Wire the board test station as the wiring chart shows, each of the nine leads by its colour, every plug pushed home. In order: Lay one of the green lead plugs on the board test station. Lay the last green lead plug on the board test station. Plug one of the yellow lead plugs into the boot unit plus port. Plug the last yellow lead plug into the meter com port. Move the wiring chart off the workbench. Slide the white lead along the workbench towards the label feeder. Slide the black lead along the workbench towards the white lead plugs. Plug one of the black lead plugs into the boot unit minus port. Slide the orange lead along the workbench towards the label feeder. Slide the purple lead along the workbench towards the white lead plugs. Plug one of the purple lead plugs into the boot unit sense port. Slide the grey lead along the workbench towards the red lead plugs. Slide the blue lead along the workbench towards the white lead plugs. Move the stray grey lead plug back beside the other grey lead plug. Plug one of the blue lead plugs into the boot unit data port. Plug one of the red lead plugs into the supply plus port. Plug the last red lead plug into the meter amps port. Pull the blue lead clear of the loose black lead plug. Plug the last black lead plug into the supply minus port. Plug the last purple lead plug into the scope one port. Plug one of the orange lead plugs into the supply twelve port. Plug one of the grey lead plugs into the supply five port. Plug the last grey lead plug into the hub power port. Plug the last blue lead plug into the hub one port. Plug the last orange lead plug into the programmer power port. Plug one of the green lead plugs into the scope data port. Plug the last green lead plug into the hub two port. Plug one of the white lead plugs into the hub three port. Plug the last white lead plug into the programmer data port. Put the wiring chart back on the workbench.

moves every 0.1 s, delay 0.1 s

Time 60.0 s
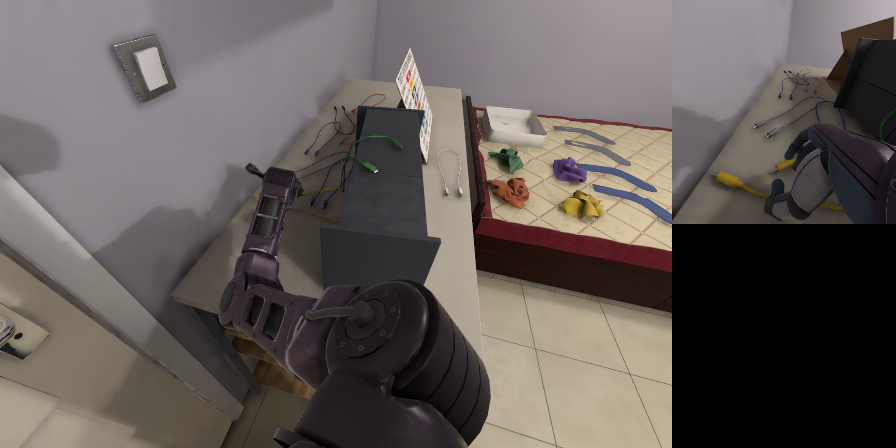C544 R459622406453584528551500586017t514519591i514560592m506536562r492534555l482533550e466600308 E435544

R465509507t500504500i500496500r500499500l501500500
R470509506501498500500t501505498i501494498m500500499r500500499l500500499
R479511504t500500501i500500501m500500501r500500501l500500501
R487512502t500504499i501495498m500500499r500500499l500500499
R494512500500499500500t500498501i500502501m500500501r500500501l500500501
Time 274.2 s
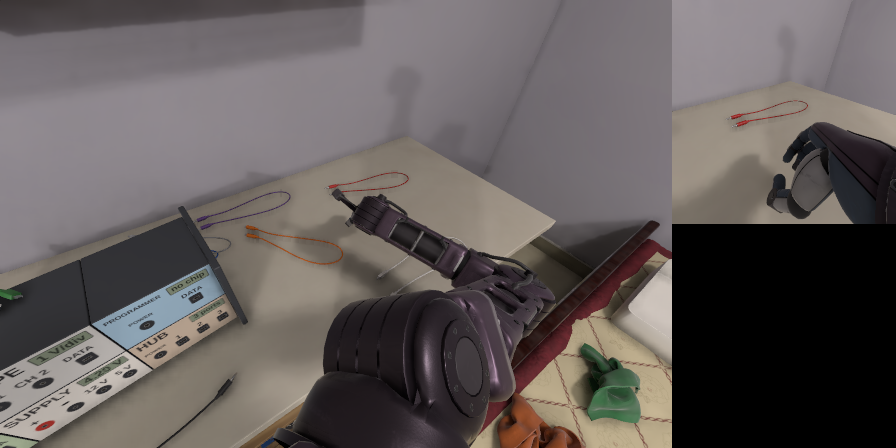C544 R512623383457584534562500579009t514524591i514555592m506537562r492534556l482533550e568593305 E435544

B505530485
B507542479
B509548477
B508543479
R499502502 B505531485
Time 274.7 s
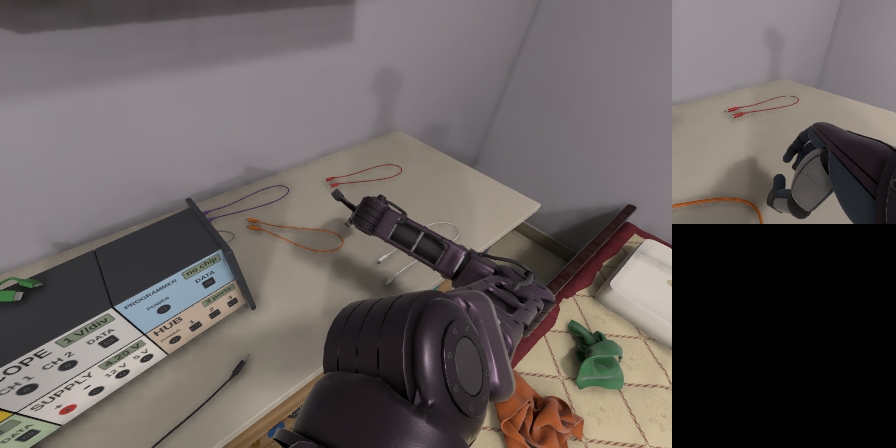C544 R511622382457584534562500579009t514524591i514555592m506537562r492534556l482533550e567593305 E435544

B502514493
hold
hold
hold
hold
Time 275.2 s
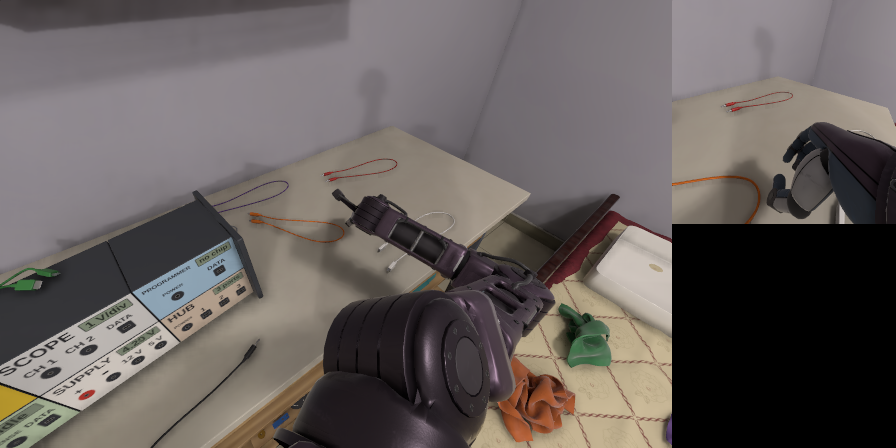C544 R511623383457584533562500579009t514524591i514555592m506537562r492534556l482533550e567593305 E435544

hold
hold
hold
hold
hold
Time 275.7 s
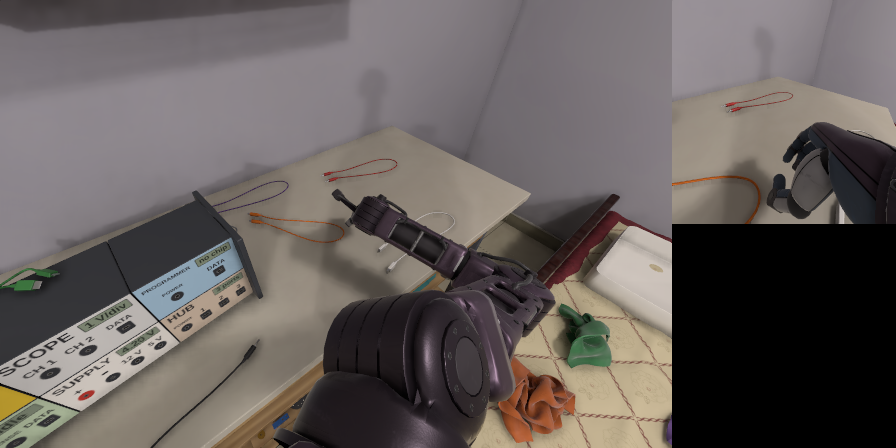C544 R511623383457584534562500579009t514524591i514555592m506537562r492534556l482533550e567593305 E435544

R492507509500497500500
R487514518500495500500
R488522516500495500500
R494523507500496500500
R498516500
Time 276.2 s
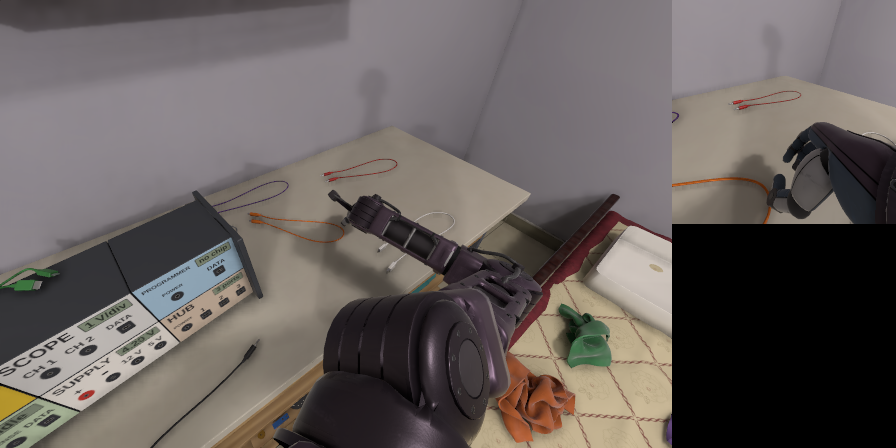C544 R508628388456584531558500581009t514524591i514555592m506537562r492534556l482533550e565594309 E435544

hold
R500501499
hold
hold
hold
